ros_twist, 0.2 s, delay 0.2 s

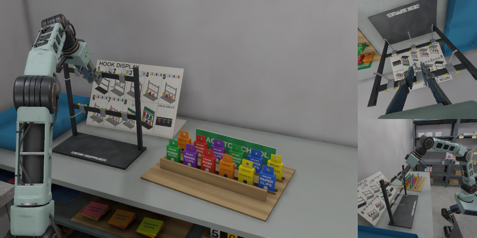R 639 271 302, 60 5 -80, -5 100 3, 24. Base. Camera -437 -622 780, 81 41 -43, 45 -89 -1

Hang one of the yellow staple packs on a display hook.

twist: {linear: {x: -0.048, y: -0.012, z: 0.062}, angular: {x: 0.00, y: 0.00, z: 0.00}}
gripper: {position: 0.024}
cmd_vel: {linear: {x: 0.000, y: 0.000}, angular: {z: 0.00}}
